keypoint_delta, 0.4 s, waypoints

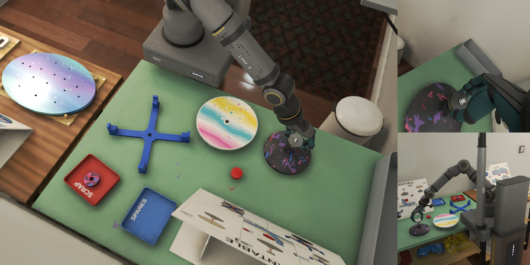R 309 760 388, 0 100 0, 86 0 -50, 35, tips 12 13 104, 17 62 105, 2 61 105. Base. Camera 851, 3 88 47, 100 -3 0

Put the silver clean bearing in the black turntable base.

R500530500512500492487500507t503533489i499477493m501488496 B500500500
